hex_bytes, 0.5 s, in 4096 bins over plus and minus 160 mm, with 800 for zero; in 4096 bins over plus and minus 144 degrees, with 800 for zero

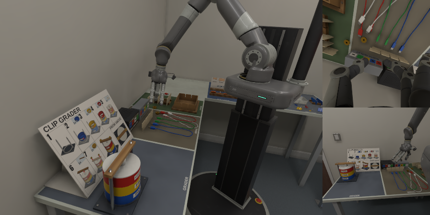R -12 434 1120, -12 99 5, 4 5 -100, 42, tips 0 -34 176, 30 122 159, 0 31 178, -30 124 157. Base. Camera 601, 2 42 91, 100 -5 0

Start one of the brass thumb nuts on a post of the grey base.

9874E5CC67C785371FB9E800800800800800800800800800800800800800800800
